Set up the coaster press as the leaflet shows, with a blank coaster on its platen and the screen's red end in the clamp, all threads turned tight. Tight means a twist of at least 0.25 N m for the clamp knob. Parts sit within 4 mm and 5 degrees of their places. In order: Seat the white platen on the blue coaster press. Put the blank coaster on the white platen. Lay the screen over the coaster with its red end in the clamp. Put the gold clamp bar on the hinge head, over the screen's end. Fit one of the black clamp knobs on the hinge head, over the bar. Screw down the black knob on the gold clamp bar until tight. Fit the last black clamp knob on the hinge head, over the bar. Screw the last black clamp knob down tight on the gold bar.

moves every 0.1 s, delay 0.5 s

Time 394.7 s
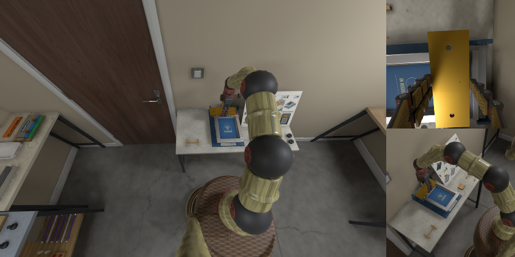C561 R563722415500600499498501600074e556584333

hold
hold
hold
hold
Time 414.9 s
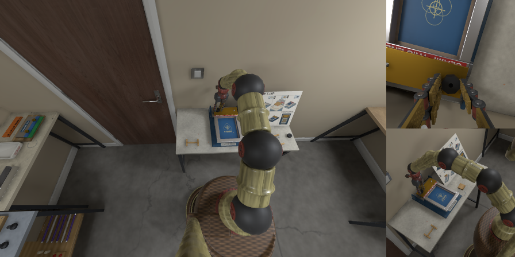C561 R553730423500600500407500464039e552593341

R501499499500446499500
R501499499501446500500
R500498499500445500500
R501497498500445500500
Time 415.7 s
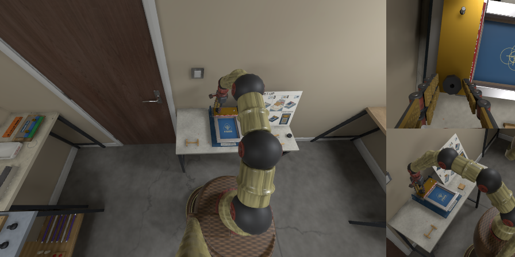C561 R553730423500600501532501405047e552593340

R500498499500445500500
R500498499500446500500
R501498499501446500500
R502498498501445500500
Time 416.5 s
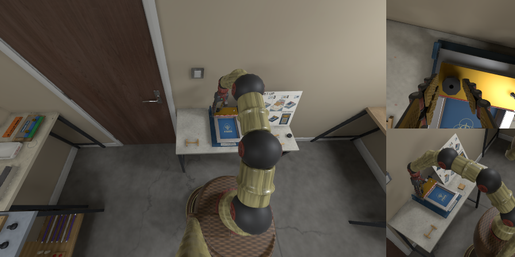C561 R552730423499600499592501539047e552593341

R501499499500445500500
R501498499501445500500
R501497499501447500500
R501497498500454500500
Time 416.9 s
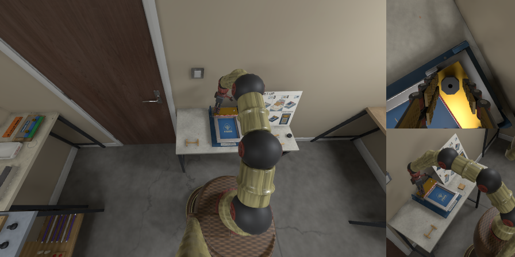C561 R553730423500600500534501594047e551593341

R501498498500463500481
R500499499500473500500
R501499499500481500500
R501498499500490500500
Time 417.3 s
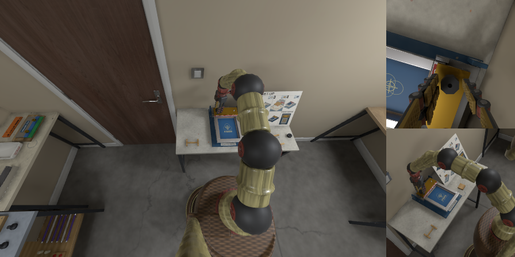C561 R553730423501600499454501589047e551593341

hold
hold
hold
hold
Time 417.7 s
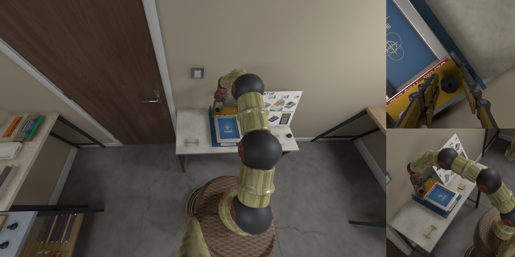C561 R553729423501600500413501550047e551593341

hold
R500498499500513500490
R500498499500529500500
R500498499500542501500
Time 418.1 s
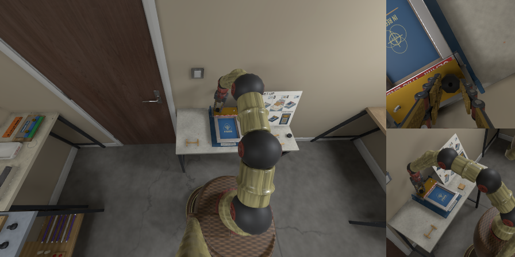C561 R553730423501600500409501542035e551593341

R499498499500550501500
R499498499500555500500
R499498499500556500500
R499498499500556501500
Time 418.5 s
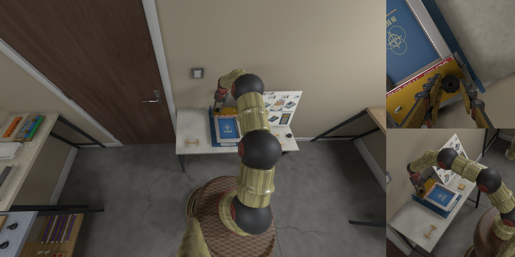C561 R553730423501600499412501548035e551593341

R499498500500555501500
R499498500500555500500
R498498500500556501500
R499498501500556501500
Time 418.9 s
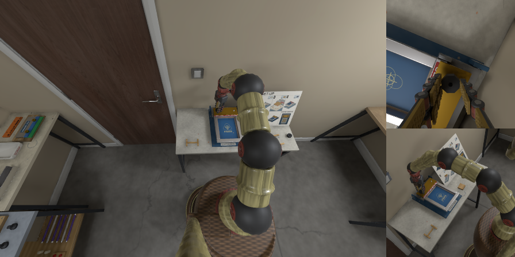C561 R553730423501600499464501593034e551593341

R499498501500556501500
R499498501500556501500
R499498502500555501500
R499498502500555501500
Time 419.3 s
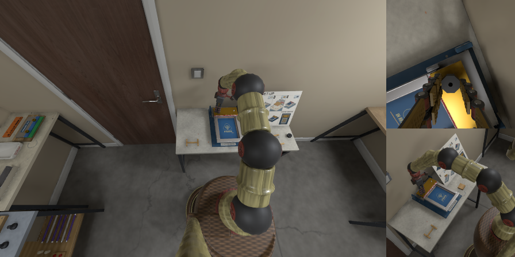C561 R553730423500600499544501590034e551593341

R500498502501556501500
R500498502501556501500
R501498502501556501500
R501498502501555501500
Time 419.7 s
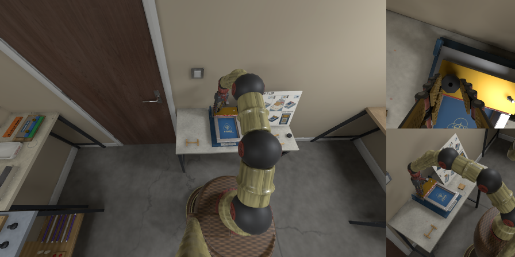C561 R553730423500600499596500529034e551593342

R501498501501555500500
R501498501501556500500
R501498501501556500500
R502498501501556500500
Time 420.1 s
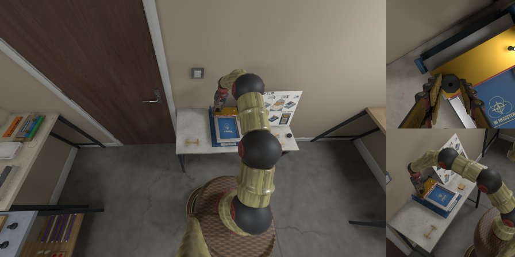C561 R553730423500600499586500449034e552593342

R502498500501555500500
R502498500500555500500
R502498500500554500500
R502498499501547500500
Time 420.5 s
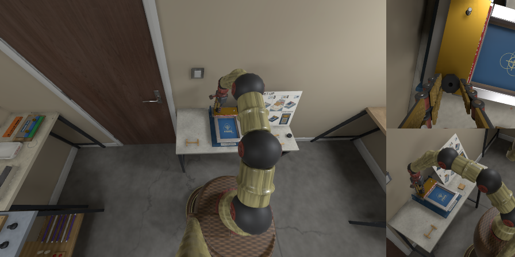C561 R553730423500600500521500402034e552592341

R501498499500538500513
R501498499500528500500
R501498499500517500500
R501498499500496500500
